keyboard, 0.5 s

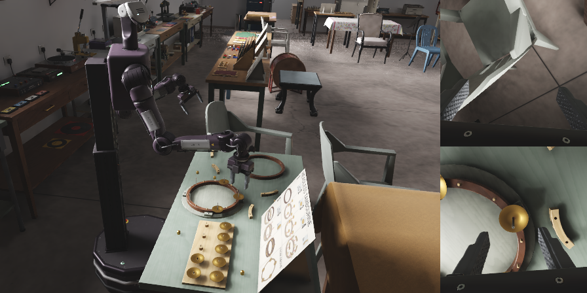R 117 871 1359, 0 100 0, 83 0 -55, 60. L -134 778 2084, 42 88 22, -69 47 -55, 110. Base. Camera 973, 2 45 89, 100 -3 0

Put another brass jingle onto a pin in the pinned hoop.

R> r5 w2 L> f1 w1 B -2 -4 0.2
